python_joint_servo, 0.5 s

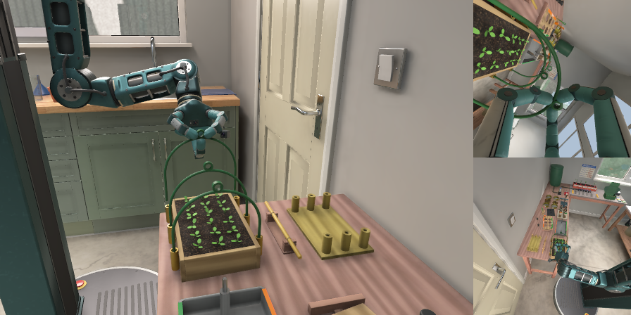R joints 9 -10 113 -42 -96 77, 303 -254 188, -5 -99 -14, 0 -14 99, 10, tips 0 -8 135, 14 8 135, -14 8 135. Torso joints 688. Camera 184 -836 374, 29 89 -35, 95 -31 0
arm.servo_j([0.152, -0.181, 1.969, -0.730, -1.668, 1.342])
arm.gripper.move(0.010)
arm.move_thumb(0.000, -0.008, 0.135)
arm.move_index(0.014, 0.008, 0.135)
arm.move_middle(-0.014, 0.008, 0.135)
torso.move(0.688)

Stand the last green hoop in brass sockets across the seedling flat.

arm.servo_j([0.136, -0.168, 1.914, -0.762, -1.648, 1.417])
arm.gripper.move(0.000)
arm.move_thumb(0.000, -0.003, 0.131)
arm.move_index(0.003, 0.002, 0.128)
arm.move_middle(-0.004, 0.002, 0.128)
